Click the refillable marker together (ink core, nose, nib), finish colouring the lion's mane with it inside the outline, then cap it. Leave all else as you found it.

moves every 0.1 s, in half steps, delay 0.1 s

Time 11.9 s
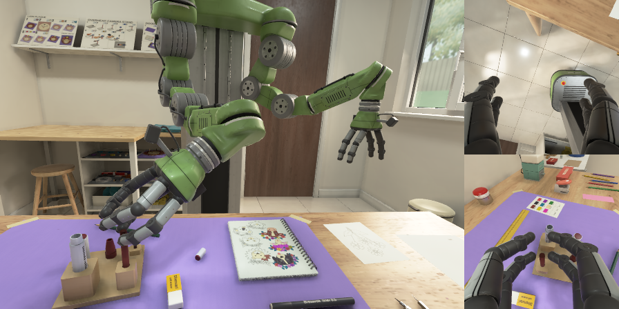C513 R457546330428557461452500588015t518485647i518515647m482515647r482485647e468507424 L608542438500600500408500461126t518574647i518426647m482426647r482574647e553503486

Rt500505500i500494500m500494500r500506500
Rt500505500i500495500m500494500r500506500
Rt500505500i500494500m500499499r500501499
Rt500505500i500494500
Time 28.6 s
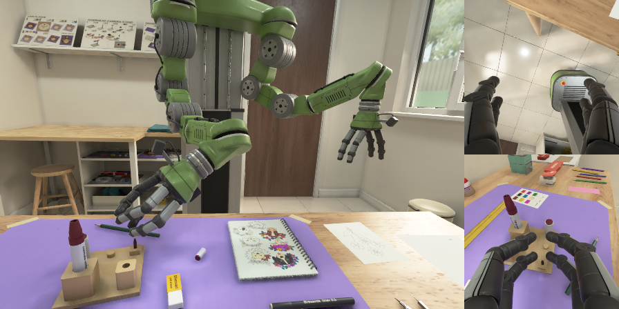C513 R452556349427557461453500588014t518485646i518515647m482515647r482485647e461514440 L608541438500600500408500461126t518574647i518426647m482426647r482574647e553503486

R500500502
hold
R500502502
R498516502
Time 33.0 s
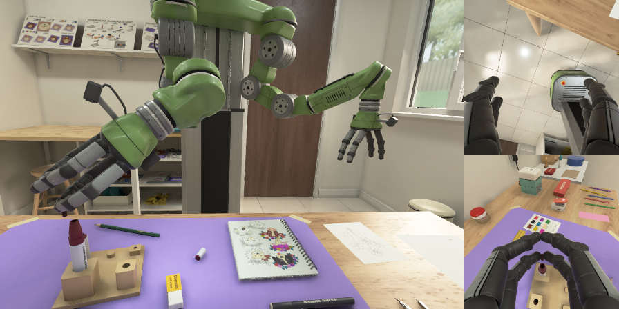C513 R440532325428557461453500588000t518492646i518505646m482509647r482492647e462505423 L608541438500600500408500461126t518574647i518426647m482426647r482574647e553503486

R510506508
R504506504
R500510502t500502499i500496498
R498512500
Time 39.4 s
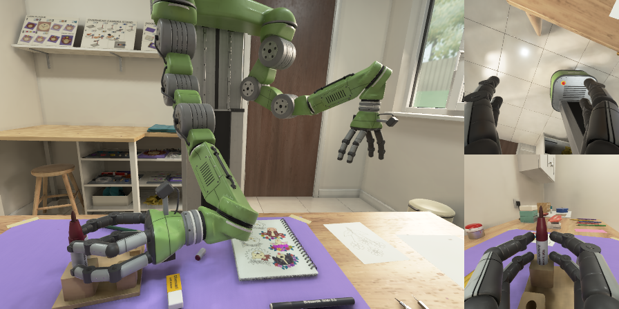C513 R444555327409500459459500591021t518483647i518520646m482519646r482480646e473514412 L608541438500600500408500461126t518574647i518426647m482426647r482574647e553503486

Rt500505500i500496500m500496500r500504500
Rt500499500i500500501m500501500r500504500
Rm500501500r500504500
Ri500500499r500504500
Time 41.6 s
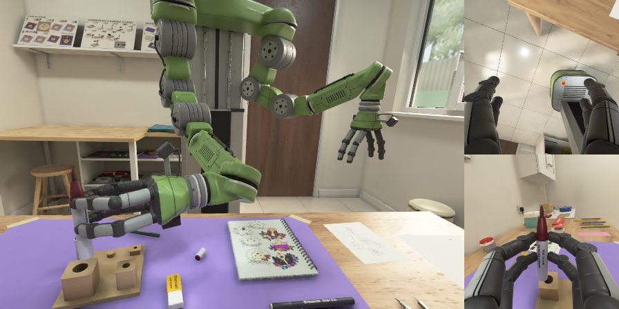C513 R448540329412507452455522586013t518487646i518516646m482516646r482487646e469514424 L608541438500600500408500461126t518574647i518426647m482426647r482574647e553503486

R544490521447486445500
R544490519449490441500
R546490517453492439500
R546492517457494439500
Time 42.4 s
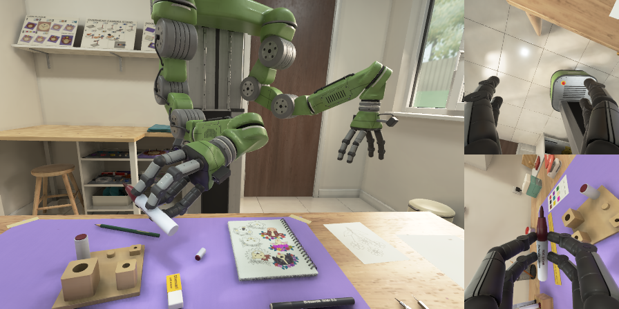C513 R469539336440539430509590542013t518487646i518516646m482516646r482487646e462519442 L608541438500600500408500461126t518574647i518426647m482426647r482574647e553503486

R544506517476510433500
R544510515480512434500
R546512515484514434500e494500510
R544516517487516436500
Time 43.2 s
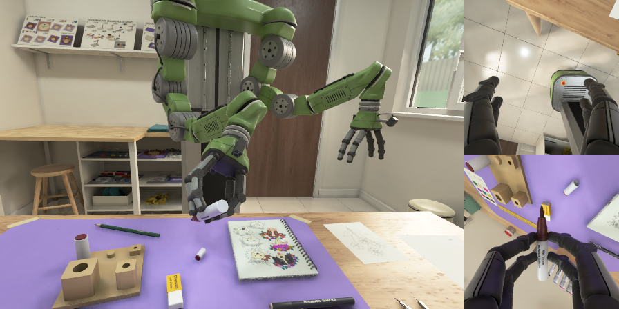C513 R489546342472565429587549511013t518487646i518516646m482516646r482487646e460522446 L608541438500600500408500461126t518574647i518426647m482426647r482574647e553503486

R544534515505528442500
R544534515507530446500
R536530513509524458500i500480491m500482493
R524522509507518470500
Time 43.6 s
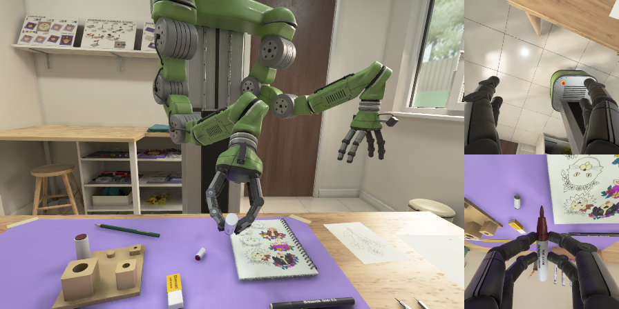C513 R500554345486576436599510491013t518487646i518516646m482516646r482487646e461523444 L608541438500600500408500461126t518574647i518426647m482426647r482574647e553503486

R510512504504510484500
R502502504502502494500
hold
hold
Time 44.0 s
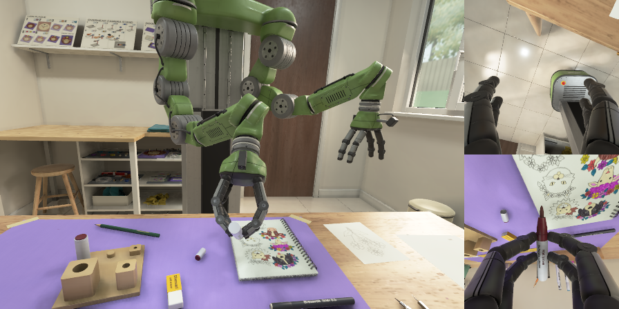C513 R502556346491579439599500485013t518487646i518516646m482515646r482487646e462524444 L608541438500600500408500461126t518574647i518426647m482426647r482574647e553503486

hold
R520504488
R543510477
R551512471
R549512475
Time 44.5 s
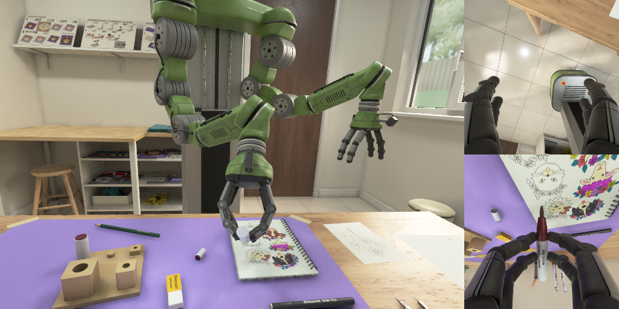C513 R508558343491579439599500485013t518487646i518516646m482515646r482487646e467523438 L608541438500600500408500461126t518574647i518426647m482426647r482574647e553503486

R536510483
R522508491
R508506496
R500504500
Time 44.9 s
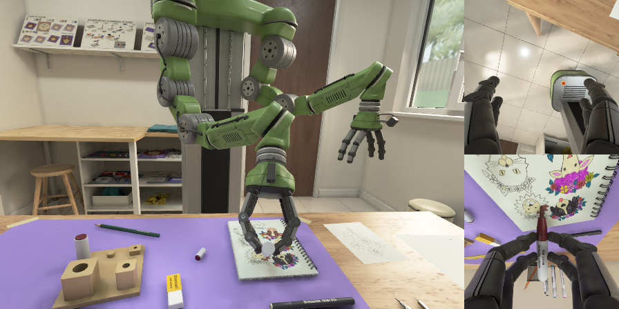C513 R515560339490579439599500485013t518487646i518516646m482515646r482487646e471522435 L608542438500600500408500461126t518574647i518426647m482426647r482574647e553503486

R498504500
hold
hold
R498500502
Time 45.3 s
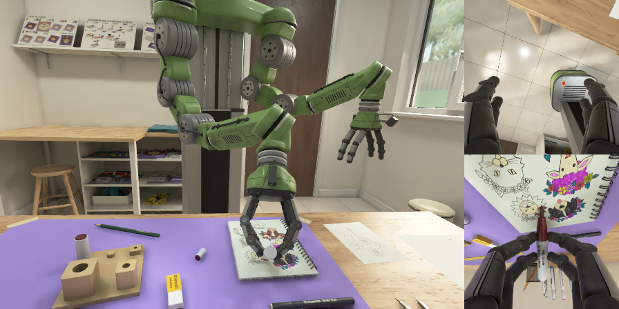C513 R515562339491579439599500485013t518487646i518516646m482515646r482487646e471522435 L608541438500600500408500461126t518574647i518426647m482426647r482574647e553503486

hold
hold
R502500500
hold
R498498506
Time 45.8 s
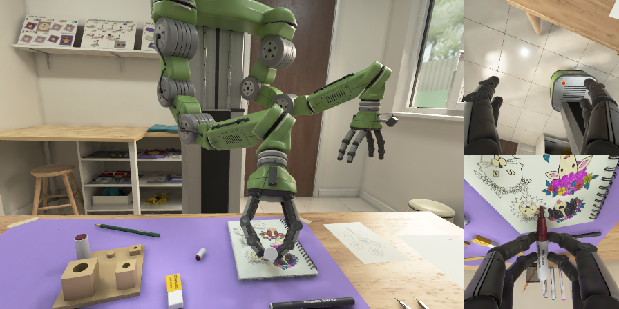C513 R516562339491579439599500485013t518487646i518516646m482516646r482487646e471522435 L608541438500600500408500461126t518574647i518426647m482426647r482574647e553503486

R494498514
R490498516
R488500514
R490500508r500517493
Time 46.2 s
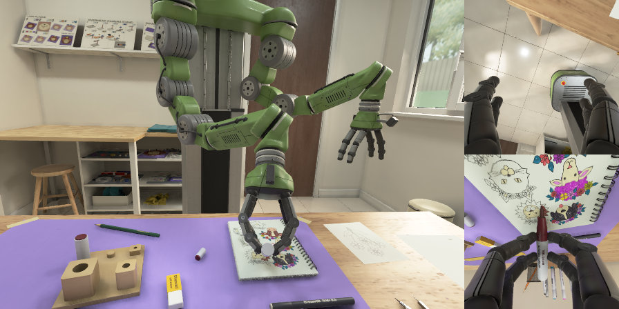C513 R514562341491579439599500485013t518487646i518516646m482515646r482487646e469523437 L608541438500600500408500461126t518574647i518426647m482426647r482574647e553503486

R492500504
hold
R498498500
R500498498
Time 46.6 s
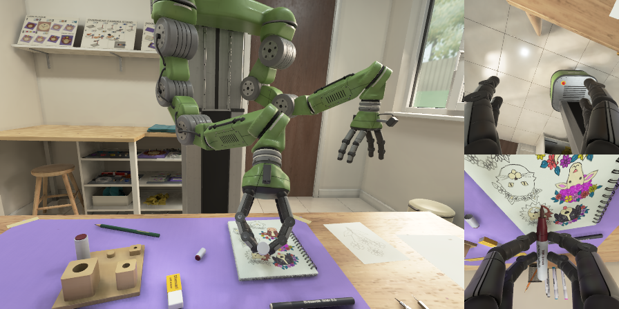C513 R513562342491579439599500485013t518487646i518516646m482515646r482486646e469523437 L608541438500600500408500461126t518574647i518426647m482426647r482574647e553503486

R504498496
R506500494
R506500492
R504498488
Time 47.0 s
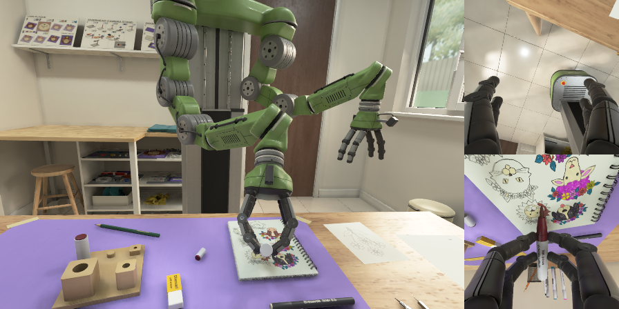C513 R515562340491579439599500485013t518487646i518516646m482515646r482486646e470523436 L608541438500600500408500461126t518574647i518426647m482426647r482574647e553503486

R502498486
hold
R496498500
R494498510
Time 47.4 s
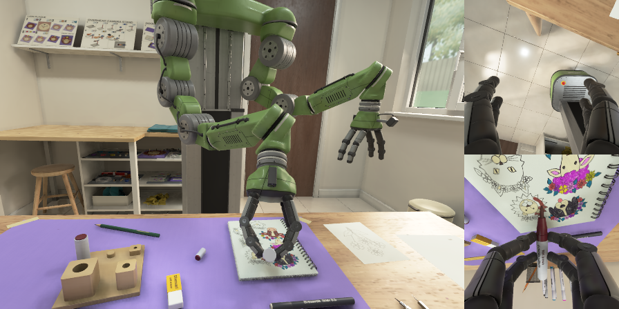C513 R515562338491579439599500485013t518487646i518516646m482515646r482486646e471522434 L608541438500600500408500461126t518574647i518426647m482426647r482574647e553503486

R494498516
R490500518
R488500514
R496500508
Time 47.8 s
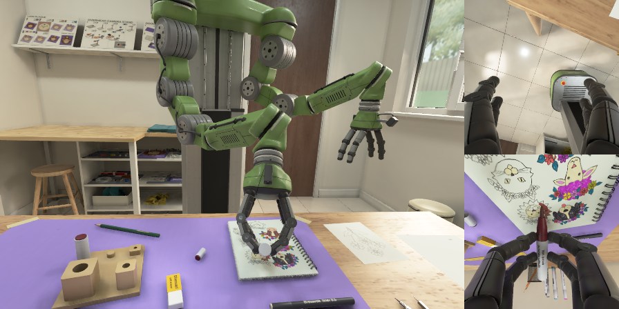C513 R513562341491579439599500485013t518487646i518516646m482515646r482486646e469523437 L608541438500600500408500461126t518574647i518426647m482426647r482574647e553503486

R502500504
R496498504
R486498506
R482500504
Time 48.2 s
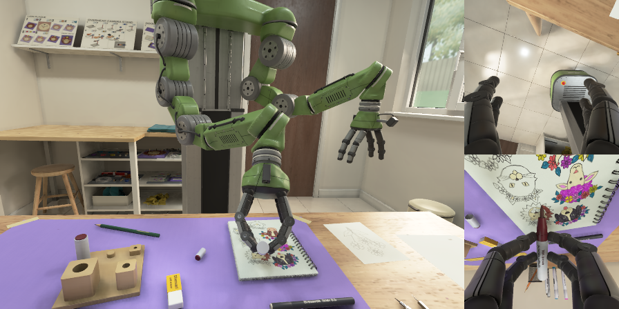C513 R512562342491579439599500485013t518487646i518516646m482515646r482486646e468523438 L608542438500600500408500461126t518574647i518426647m482426647r482574647e553503486

R482500502
R482498500
R482498496
R484500494
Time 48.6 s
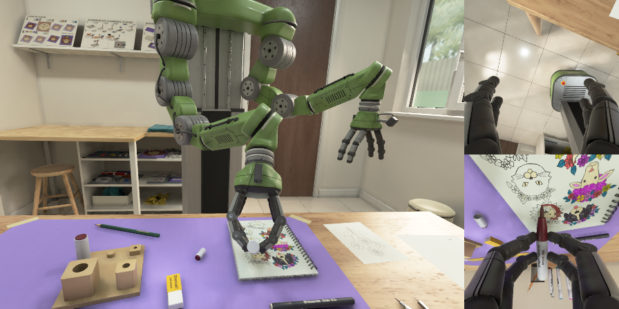C513 R509562342491579439599500485013t518487646i518516646m482515646r482486646e467524439 L608541438500600500408500461126t518574647i518426647m482426647r482574647e553503486

R486500494
R488498492
R490498488
R492500486
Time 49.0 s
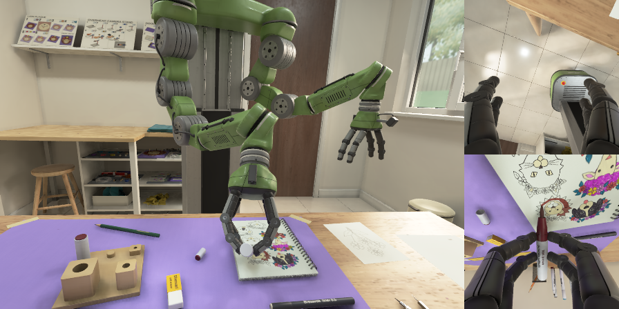C513 R506562340491579439599500485013t518487646i518516646m482515646r482486646e466524438 L608541438500600500408500461126t518574647i518426647m482426647r482574647e553503486

R496498488
R498498488
R500500488t500515493m500483493
R502500492
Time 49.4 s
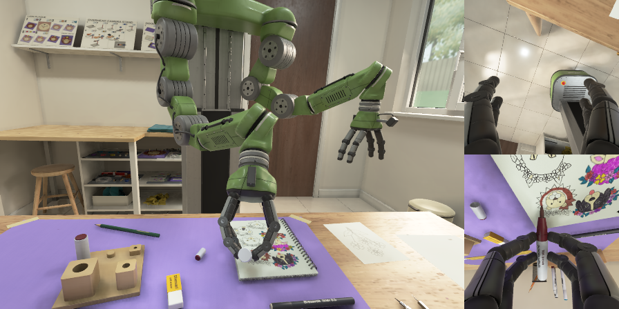C513 R506562336491579439599500485013t518487646i518516646m482515646r482486646e467523436 L608541438500600500408500461126t518574647i518426647m482426647r482574647e553503486

R504498494
hold
R500500502
R498500510
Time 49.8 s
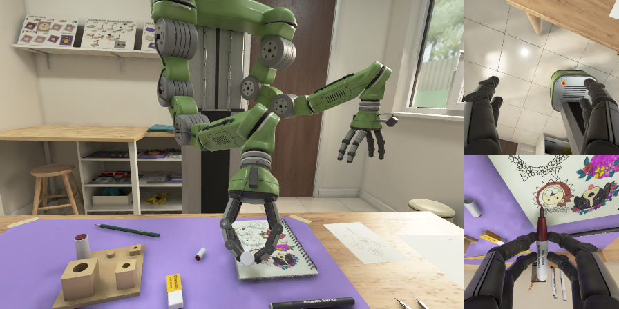C513 R507562336491579439599500485013t518487646i518516646m482515646r482486646e467523435 L608541438500600500408500461126t518574647i518426647m482426647r482574647e553503486

R496498516
R496498516
R498498512
R500500512
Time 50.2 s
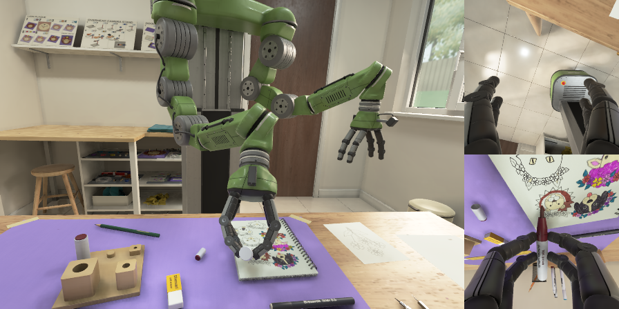C513 R506562339491579439599500485013t518487646i518516646m482515646r482486646e466524438 L608541438500600500408500461126t518574647i518426647m482426647r482574647e553503486

R502500512
R504498510
R504498508
R504498506
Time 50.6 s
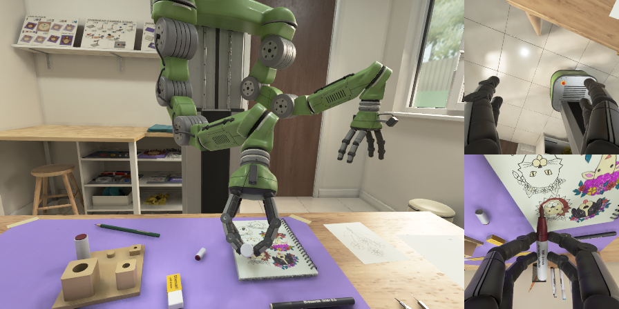C513 R507562341491579439599500485013t518487646i518516646m482515646r482486646e466524439 L608541438500600500408500461126t518574647i518426647m482426647r482574647e553503486

R504500506
hold
R500500500
R496498494
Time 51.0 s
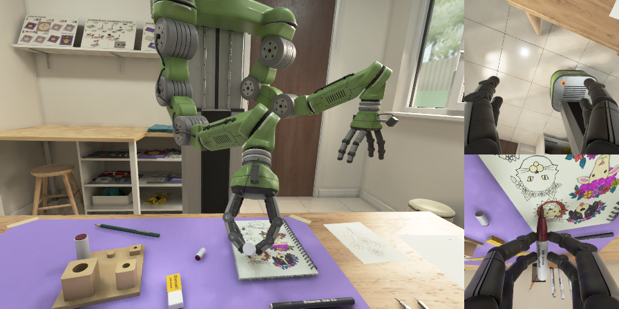C513 R508562341491579439599500485013t518487646i518516646m482515646r482486646e466524439 L608541438500600500408500461126t518574647i518426647m482426647r482574647e553503486

R490498488
R492498486
R496498488
R498498490
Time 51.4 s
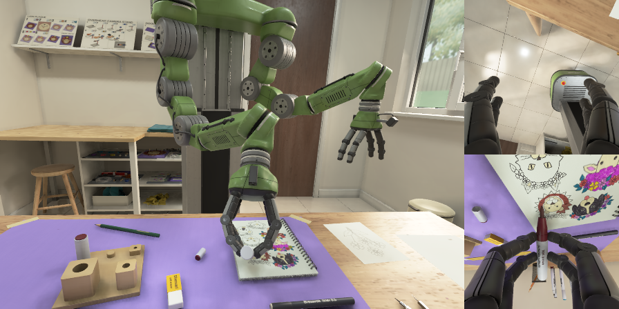C513 R507562338491579439599500485013t518487646i518516646m482515646r482486646e467524437 L608541438500600500408500461126t518574647i518426647m482426647r482574647e553503486

R500500490
hold
R500498498
hold
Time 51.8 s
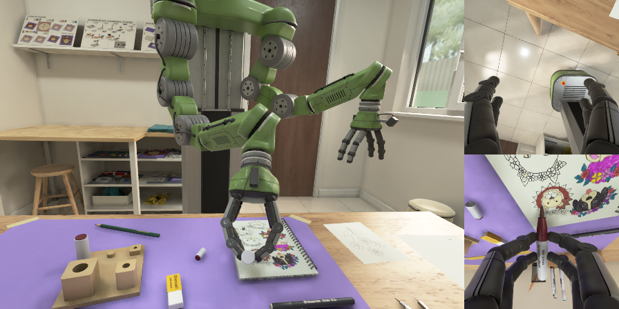C513 R507562336491579439599500485013t518487646i518516646m482515646r482486646e467523436 L608541438500600500408500461126t518574647i518426647m482426647r482574647e553503486

hold
R496500500
R496498496
R496498496
hold
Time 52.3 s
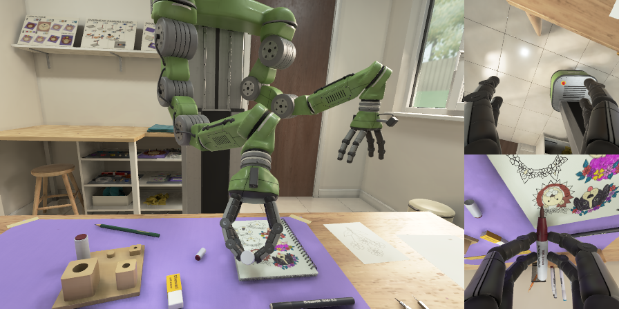C513 R507562336491579439599500485013t518487646i518516646m482515646r482486646e467523435 L608541438500600500408500461126t518574647i518426647m482426647r482574647e553503486

R500500498
R504498496
R502498500
R498498506
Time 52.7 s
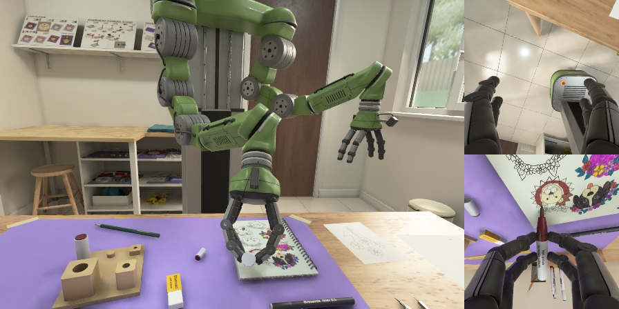C513 R507562335491579439599500485013t518487646i518516646m482515646r482486646e468523435 L608541438500600500408500461126t518574647i518426647m482426647r482574647e553503486

R496498508
R498500508
hold
R500498504
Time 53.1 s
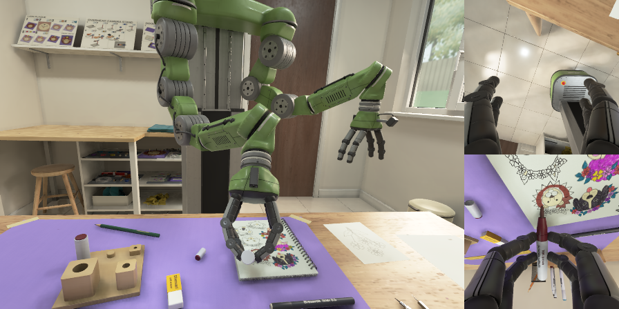C513 R507562336491579439599500485013t518487646i518516646m482515646r482486646e467523436 L608541438500600500408500461126t518574647i518426647m482426647r482574647e553503486

R502498504
R502500506
R500500508
R496498510
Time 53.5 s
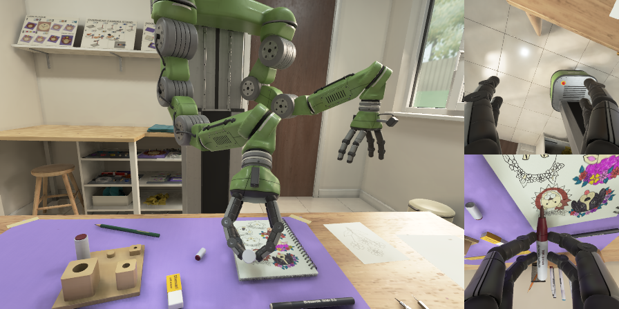C513 R508562337491579439599500485013t518487646i518516646m482515646r482486646e467524436 L608541438500600500408500461126t518574647i518426647m482426647r482574647e553503486

R496498510
R498500508
R500500508
hold
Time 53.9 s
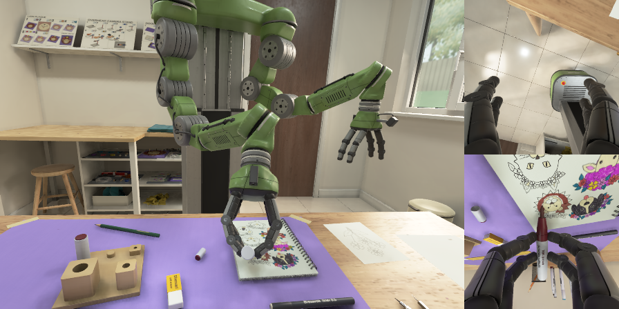C513 R507562339491579439599500485013t518487646i518516646m482515646r482486646e466524438 L608541438500600500408500461126t518574647i518426647m482426647r482574647e553503486

R500498506
R500498508
R502498508
R502498508
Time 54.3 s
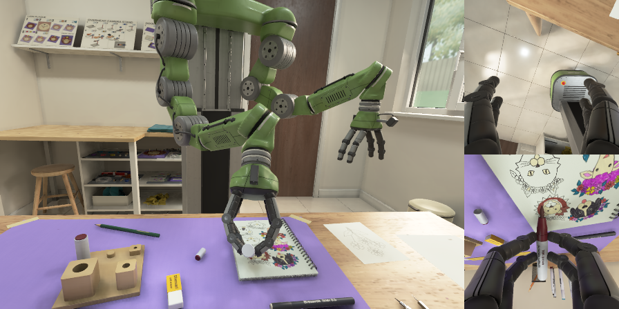C513 R508562340491579439599500485013t518487646i518516646m482515646r482486646e466524438 L608541438500600500408500461126t518574647i518426647m482426647r482574647e553503486

R504500506
R504500506
R504498506
R506498506
